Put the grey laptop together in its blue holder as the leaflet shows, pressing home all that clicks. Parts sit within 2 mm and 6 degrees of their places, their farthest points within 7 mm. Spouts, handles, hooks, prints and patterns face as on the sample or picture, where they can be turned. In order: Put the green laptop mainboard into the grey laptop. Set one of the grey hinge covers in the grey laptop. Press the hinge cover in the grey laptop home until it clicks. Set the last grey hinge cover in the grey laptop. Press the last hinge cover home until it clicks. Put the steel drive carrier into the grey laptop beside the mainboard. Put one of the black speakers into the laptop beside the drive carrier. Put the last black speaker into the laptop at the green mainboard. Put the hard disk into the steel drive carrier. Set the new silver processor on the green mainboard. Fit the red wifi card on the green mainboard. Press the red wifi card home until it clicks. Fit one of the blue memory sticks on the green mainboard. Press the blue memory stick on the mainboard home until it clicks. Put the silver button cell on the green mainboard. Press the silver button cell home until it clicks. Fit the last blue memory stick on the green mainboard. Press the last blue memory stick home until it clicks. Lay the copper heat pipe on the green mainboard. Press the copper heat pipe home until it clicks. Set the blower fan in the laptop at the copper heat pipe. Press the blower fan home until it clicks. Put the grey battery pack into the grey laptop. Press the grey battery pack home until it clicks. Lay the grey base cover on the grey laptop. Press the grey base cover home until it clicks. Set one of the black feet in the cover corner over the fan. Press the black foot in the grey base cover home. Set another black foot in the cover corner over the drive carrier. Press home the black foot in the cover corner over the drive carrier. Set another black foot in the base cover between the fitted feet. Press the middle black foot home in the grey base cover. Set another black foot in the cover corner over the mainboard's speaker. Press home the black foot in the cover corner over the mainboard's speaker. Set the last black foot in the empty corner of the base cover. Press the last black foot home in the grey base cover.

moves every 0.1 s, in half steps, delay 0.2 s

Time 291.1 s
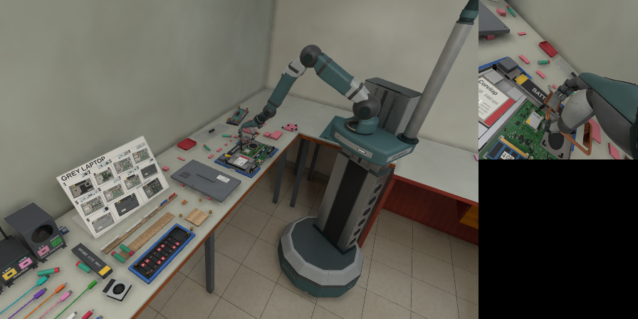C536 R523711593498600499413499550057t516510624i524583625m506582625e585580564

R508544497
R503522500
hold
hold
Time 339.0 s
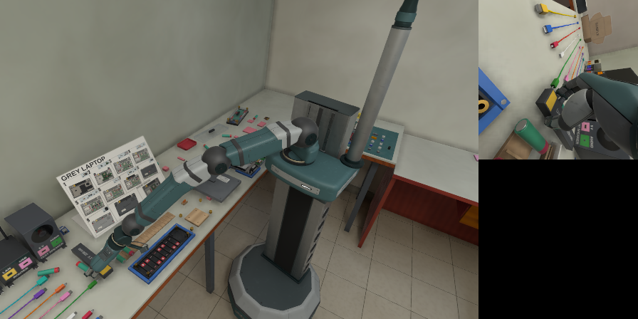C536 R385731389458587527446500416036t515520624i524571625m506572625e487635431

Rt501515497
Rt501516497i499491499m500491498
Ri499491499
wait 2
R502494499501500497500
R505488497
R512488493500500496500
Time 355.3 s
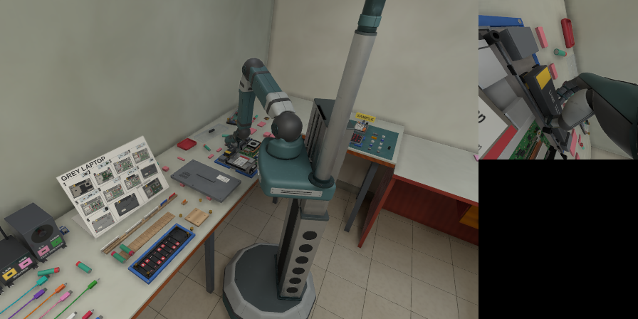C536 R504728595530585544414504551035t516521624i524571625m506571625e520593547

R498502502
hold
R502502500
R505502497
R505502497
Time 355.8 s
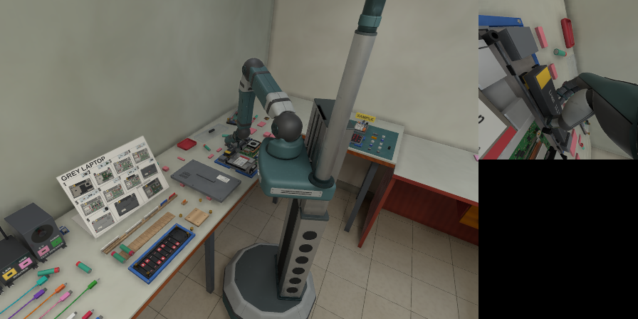C536 R503728595530585544414504551035t516521624i524571625m506571625e520593547

R505502495
R503502496
hold
R500504498
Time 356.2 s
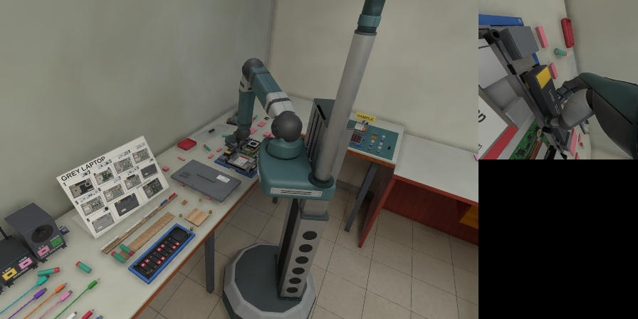C536 R504728595530584544414504551035t516522624i524572625m506571625e520593547

hold
Rt500520495
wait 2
Rt500510498i500494499m500495499
Rt501500500i500500501m500499500
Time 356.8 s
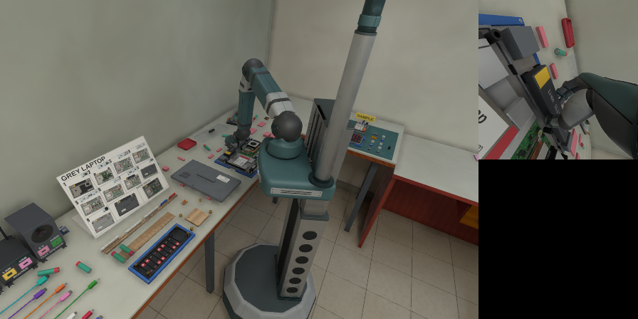C536 R504728595530584544414504551036t517521625i524572626m506572626e520593547

Rt500498500i500502500m500502500
Rt500496500i500504500m500504500
R502502500t499495500i500506500m500506500
Ri500505500m500506500
Rt499498500i500502500m500503500
hold
Rm500499500
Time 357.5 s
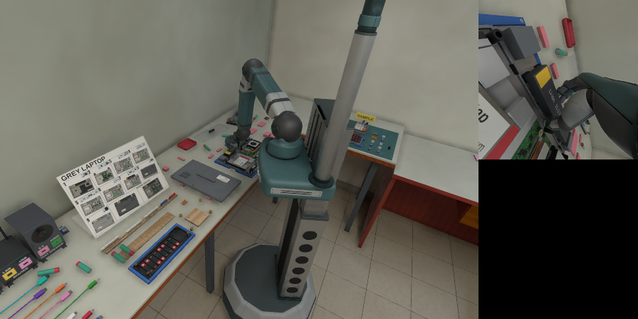C536 R504728595530584544414504551047t516516625i524578626m506578626e520593547

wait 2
R500484500
R500472500t499506500i500493500m500494500
R500470500498502502500t499512500i500487500m500487500
R500476500497506504500t500512500i500486500m500487500
R502480502495512509500t500512500i499499499m500487500
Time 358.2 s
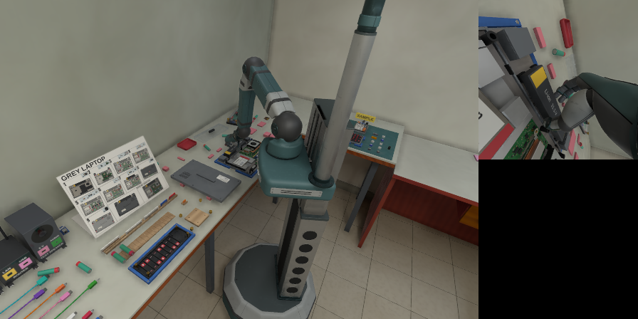C536 R504725595530584544414504551045t515516625i524577626m506577626e520591546

R502486502490520515500m500494499
R501488504487524518500m500496500
R503488507485526518500i500499500m500499500
R503488507485526518500t500503499i500495500m500498500
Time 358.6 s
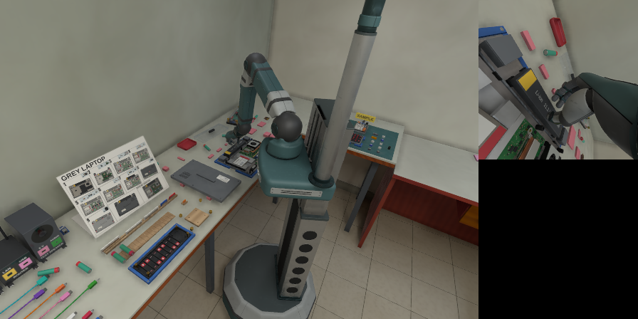C536 R504721595528588538418501558020t515530625i524570625m506561626e522586544

R503490505487526518500t500502500i500496500m500499500
R503500505487528518500t500501500i500495500
R503506505487528518500t500504499i500499500m500498499
R503510505487528518500t500501500i500496500m500500499
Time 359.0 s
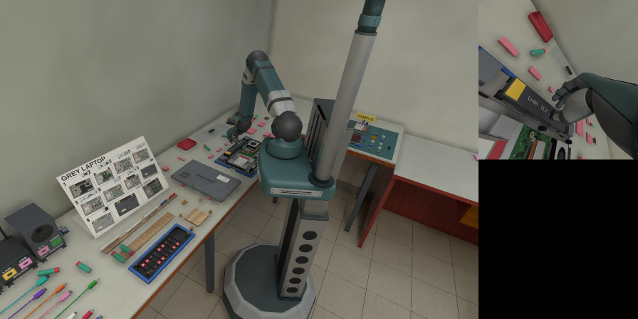C536 R504719596522595524431498572015t515533624i524568625m506559625e524583544

R503510505488526516500i500495500
R504510503490522515500m500501500
R502508502492518511500t500501500i500500499
R502512502495512507500t500499500i500498500m500500501
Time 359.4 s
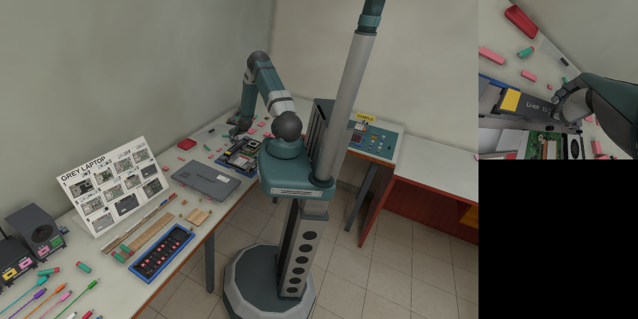C536 R504721596512599511447497585011t515535624i524564625m506559625e525585545

R502516502497506504500
R502522500t500499500
R502522500
R502532500i500499500
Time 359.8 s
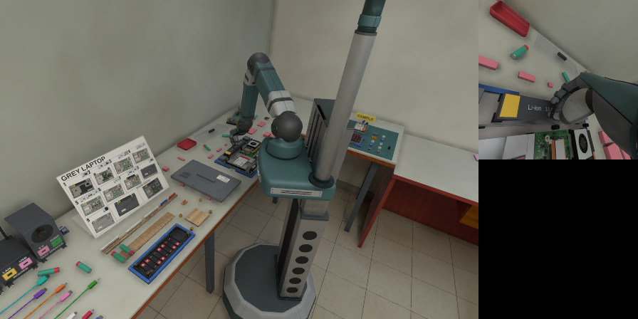C536 R505724596507600506456498590011t515534624i524561625m506559625e525587546

R502538500
R502538498
hold
hold
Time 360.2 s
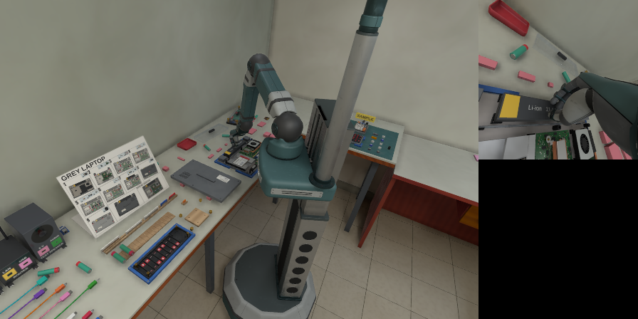C536 R504724597507600506456497590011t515533624i524560625m506559626e525588547

R502518498t501502501
R500498498t501499501i501502500m500502500
R500468498i501502500
R502440498t501498500m500502500
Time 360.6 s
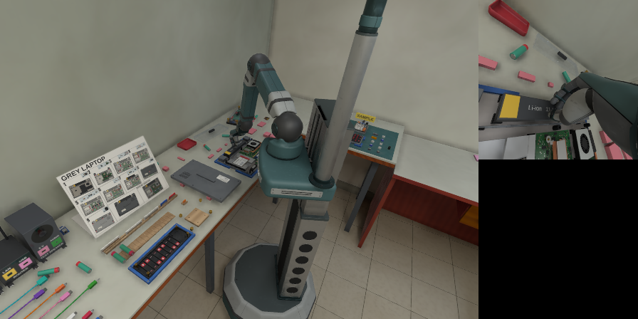C536 R504724597507600505457498590011t515534625i524560625m506559626e525588546

R504440499i500501500
R502458500
R500480502
hold
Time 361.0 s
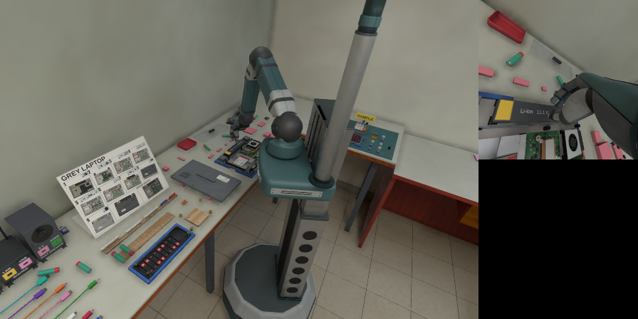C536 R505714596507600506456498590014t516532625i524562625m507561626e527580542

hold
hold
R485500480500494500500
R466500457500488498500
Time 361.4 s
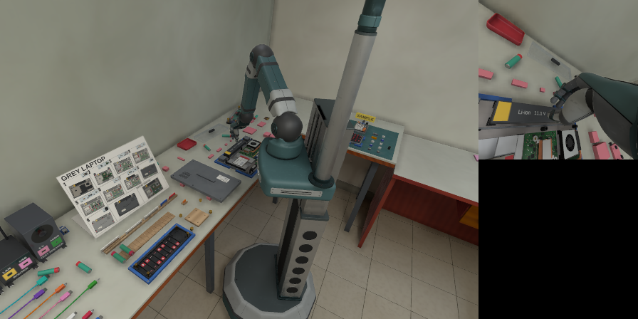C536 R505712596507600506456498590014t516532625i524562625m507562626e527577541

R447500432502480498500
R435500420502474498500
R430500413502472498500
R428500411502472498500
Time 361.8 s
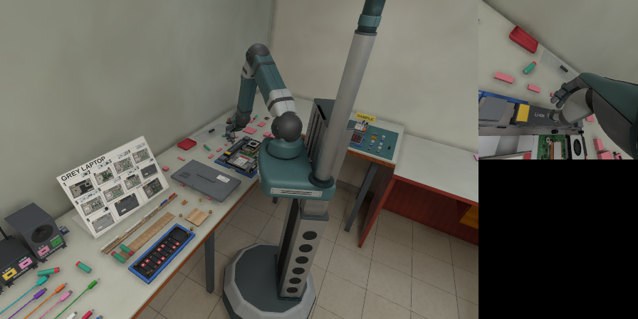C536 R497712586508599508447498585015t516532625i524562625m507562626e523576539

R426502408502470498500
R428502411502470498500
R426500410502468498500
R426500408502468498500
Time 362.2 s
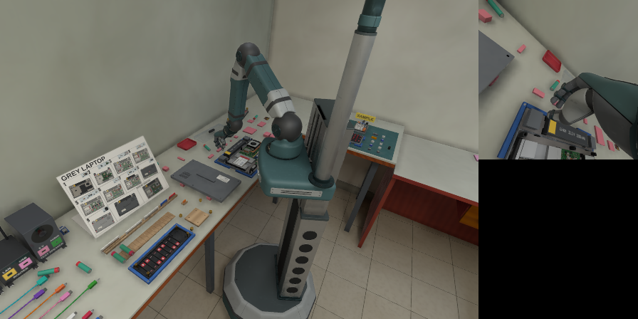C536 R482712568507599511430497571015t516532625i524562625m507562626e512574531

R426500408502468498500
R428500409502468498500
R431500407502468498500
R433500403502466498500
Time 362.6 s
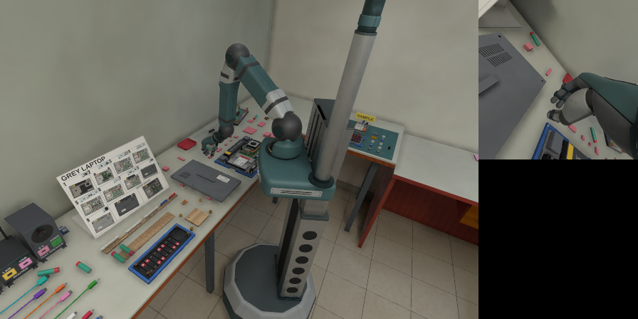C536 R468712550506599515415497553015t516532625i524562625m507562626e502573522

R437500402502466498500
R442500399502466500500
R447502395502468500500
R451502394502466500500
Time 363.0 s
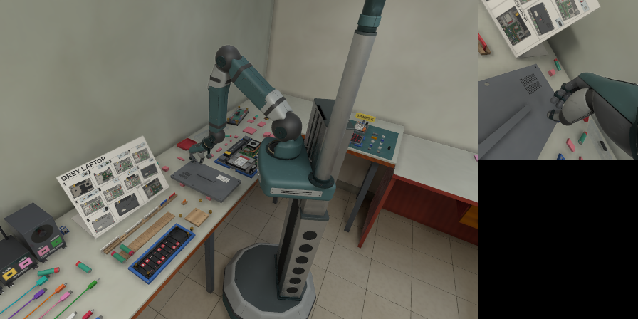C536 R454712530503598519405497530015t516532625i524562625m507562626e493573511

R457500393504466501500
R464500390504466501500
R470500388502468500500
R474500387502468500500
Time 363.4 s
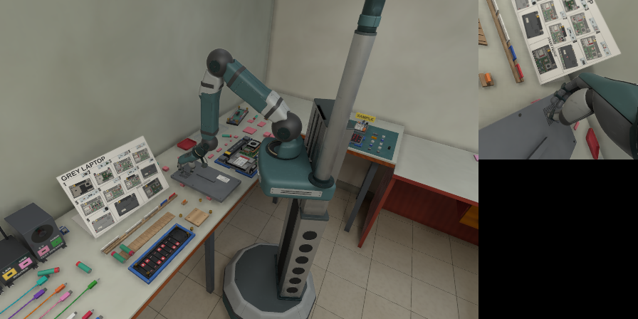C536 R445712508498598522400497506015t516532625i524562625m507562626e486574497

R480500386504466501500
R486500385504466501500
R493500384502468500500
R499500385502468500500
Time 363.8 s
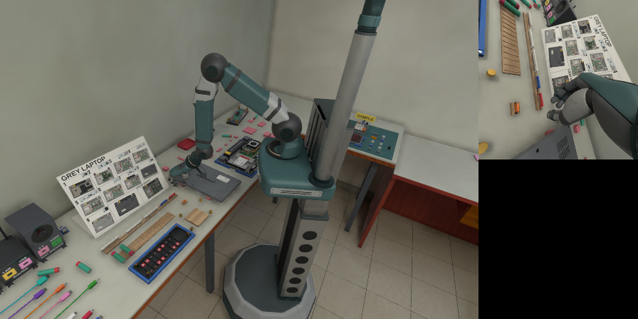C536 R440713485493597524402497481015t516532625i524562625m507562626e482574483

R507500386502466502500
R513500385504466503500
R517500385502466502500
R523500386502466502500
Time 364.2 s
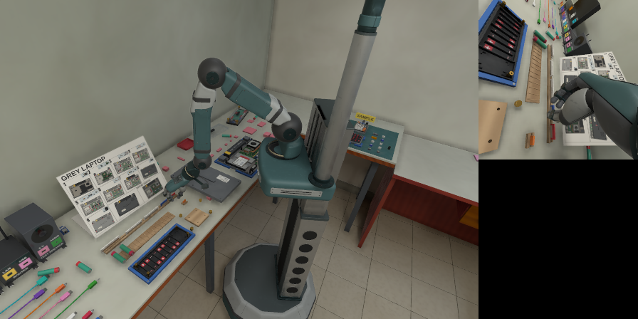C536 R440712462486596524409497458015t516532625i524562625m507562626e481574468

R529500387502466502500
R534500390502466500500
R542500391502466502500
R547500396502466502500
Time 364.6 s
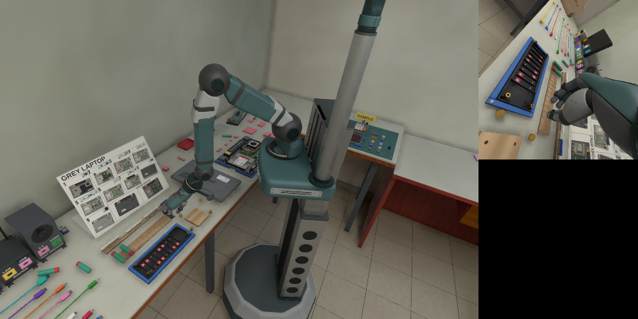C536 R444712439479595522423497437015t516532625i524562625m507562626e484574453

R555502399502466502500
R561500402502466502500
R566500405502466502500
R570500409502466502500
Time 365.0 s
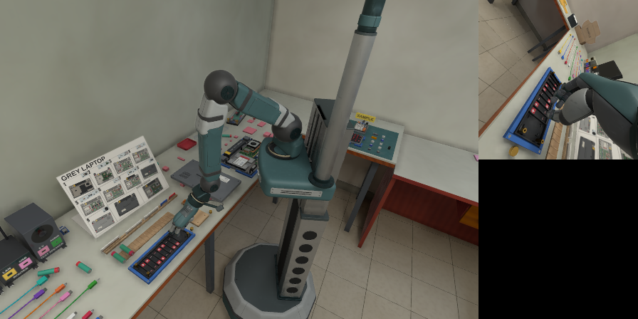C536 R454713417472594518441498420015t516532625i524562625m507562626e489574439

R575502414502466502500
R581500417502466502500
R586500422502466502500
R590500426500466502500
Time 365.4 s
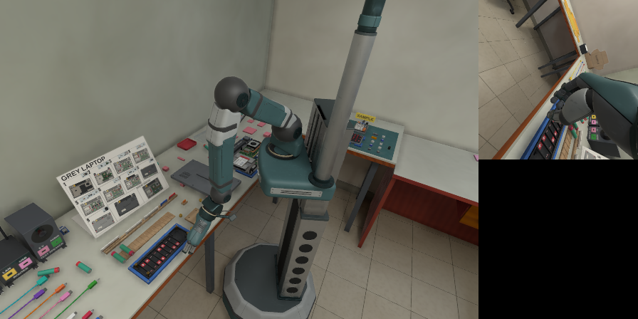C536 R468713399466593513462499407015t516532625i524562625m507562626e498574427

R593500431500466502500
R594500435499466504500
R599500442499466504500
R601502448502468502500
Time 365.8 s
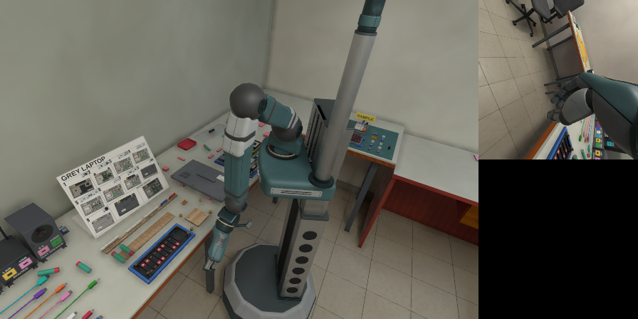C536 R487712384462592505486499401015t516532625i524562625m507562626e509574417

R602502454502468502500
R597500460500470502500
R579500471500476502500
R557500482500482502500
